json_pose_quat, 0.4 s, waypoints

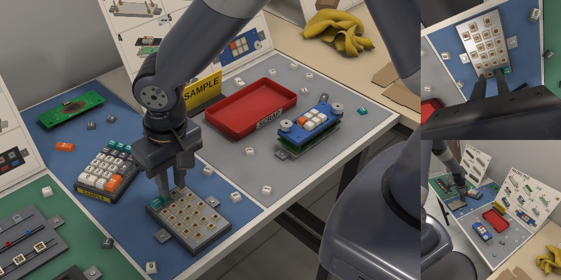R 431 199 847, 0 -2 -100, 14 99 -2, 24. Base. Camera -10 604 1477, 49 -57 -66, -76 -65 0
{"arm": {"position": [0.431, 0.199, 0.847], "rotation": [0.000, -0.069, -0.998, 0.012], "gripper": 0.024}, "base": [0.000, 0.000, 0.000]}

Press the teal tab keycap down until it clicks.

{"arm": {"position": [0.430, 0.195, 0.853], "rotation": [0.002, -0.069, -0.997, 0.017], "gripper": 0.028}}
